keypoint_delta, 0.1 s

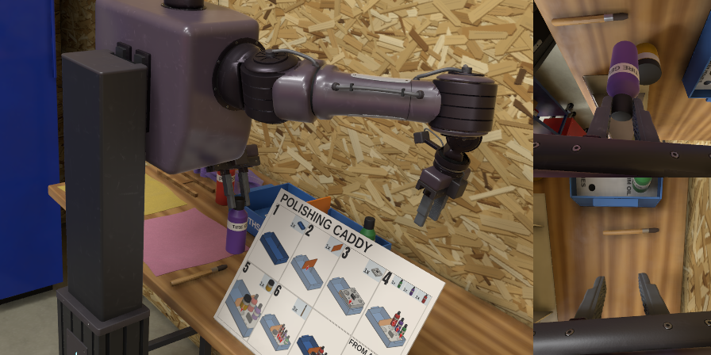R 388 624 1326, -14 98 15, 74 0 67, 40. L -7 657 1400, 22 88 -42, 88 0 48, 24. Base. Camera 846, 3 39 92, 100 -8 0

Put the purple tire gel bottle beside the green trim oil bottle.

R500500500 L511486525492501502537501520
